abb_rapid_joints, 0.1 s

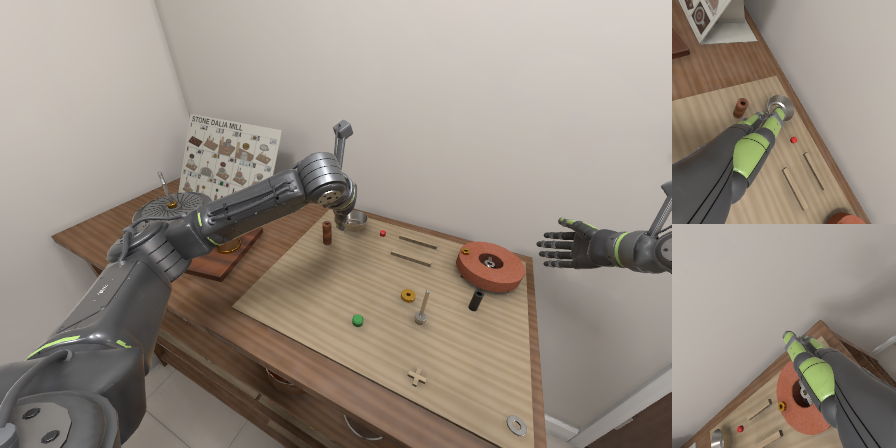R joints 62 24 -34 65 69 -61 87, 702 -109 177, 20 95 -23, 74 -30 -60, 28, tips 56 104 74, 27 144 96, 4 150 106, -18 145 97, -40 124 85. L joints 70 49 -56 107 48 -79 146, 603 201 198, 61 -63 -49, -39 -77 51, 30, tips 56 -103 74, 27 -144 97, 4 -153 102, -17 -144 98, -40 -123 85. Torso joints 363. Base. Head 28 36. Camera 101 41 528, 72 38 -58, 47 -89 0
T_ROB_R: MoveAbsJ [61.7,24.0,-34.0,65.1,69.3,-60.5,87.1], vmax, fine, tool0;
T_ROB_R: g_MoveTo 28.1;
T_ROB_R: Set_thumb [55.8,103.8,74.0];
T_ROB_R: Set_index [26.9,143.6,96.5];
T_ROB_R: Set_middle [4.3,150.2,106.1];
T_ROB_R: Set_ring [-18.1,145.1,97.3];
T_ROB_R: Set_little [-39.9,123.7,84.5];
T_ROB_L: MoveAbsJ [69.8,49.1,-56.4,107.5,48.2,-79.3,145.9], vmax, fine, tool0;
T_ROB_L: g_MoveTo 29.8;
T_ROB_L: Set_thumb [56.4,-103.5,74.0];
T_ROB_L: Set_index [26.9,-143.6,96.6];
T_ROB_L: Set_middle [3.9,-152.9,101.5];
T_ROB_L: Set_ring [-17.5,-144.4,97.8];
T_ROB_L: Set_little [-39.9,-123.0,85.0];
Set_torso [363.3];
Set_base [0.0,0.0,0.0];
Set_head [27.7,35.6];

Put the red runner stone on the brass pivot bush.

T_ROB_R: MoveAbsJ [59.6,22.2,-33.1,63.7,68.6,-56.5,88.8], vmax, fine, tool0;
T_ROB_R: g_MoveTo 28.2;
T_ROB_R: Set_thumb [55.6,103.8,74.7];
T_ROB_R: Set_index [27.2,143.3,96.6];
T_ROB_R: Set_middle [4.3,153.3,102.0];
T_ROB_R: Set_ring [-18.0,145.1,97.4];
T_ROB_R: Set_little [-40.0,124.8,83.7];
T_ROB_L: MoveAbsJ [68.6,42.2,-56.7,102.8,45.4,-74.8,145.9], vmax, fine, tool0;
T_ROB_L: g_MoveTo 29.5;
T_ROB_L: Set_thumb [54.9,-104.0,74.1];
T_ROB_L: Set_index [26.9,-143.6,96.5];
T_ROB_L: Set_ring [-17.4,-144.0,98.2];
T_ROB_L: Set_little [-40.0,-123.0,85.0];
